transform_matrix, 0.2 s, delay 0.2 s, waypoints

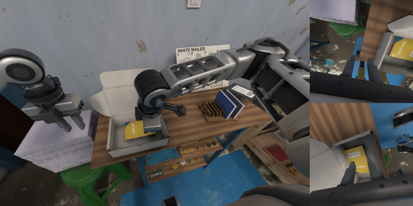R 356 -65 966, 28 -2 -96, -95 13 -28, 32. L 391 189 992, 0 0 -100, -2 -100 0, 33. Base. Head -15 42. Camera 121 -21 1288, 72 -19 -67, -26 -97 0
right matrix: -0.133 -0.951 0.279 0.356 -0.991 0.134 -0.017 -0.065 -0.021 -0.279 -0.960 0.966; gripper: 0.032
left matrix: 1.000 -0.018 -0.004 0.391 -0.018 -1.000 0.000 0.189 -0.004 0.000 -1.000 0.992; gripper: 0.033
base: 0.000 0.000 0.000
head: -0.260 0.733

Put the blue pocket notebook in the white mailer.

right matrix: -0.432 -0.872 0.230 0.362 -0.901 0.431 -0.056 -0.166 -0.050 -0.231 -0.972 0.981
left matrix: 1.000 -0.019 -0.004 0.391 -0.019 -1.000 0.001 0.188 -0.004 -0.001 -1.000 0.993
head: -0.250 0.728
